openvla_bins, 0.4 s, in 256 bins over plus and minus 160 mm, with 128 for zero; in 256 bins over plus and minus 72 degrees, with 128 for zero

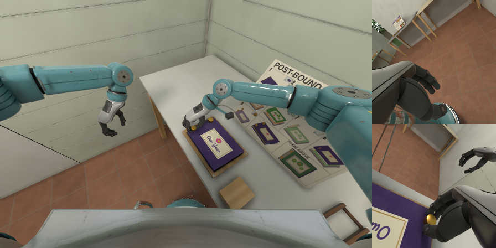R 38 17 578, 2 58 82, -98 16 -9, 18, tips 15 31 124, 24 64 126, 6 65 125. L -287 15 524, 0 59 81, 52 -69 50, 33, tips 15 -23 124, 24 -70 125, 7 -71 126. Base. Head 0 54. Camera 1362, 0 -58 -81

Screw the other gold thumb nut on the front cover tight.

128 128 128 128 161 174 4 128 135 126 128 126 127 128 126 127 128 128 128 128 128 128 87 128 128 128 128 128 128 128 128 128 128 128 128 128 128
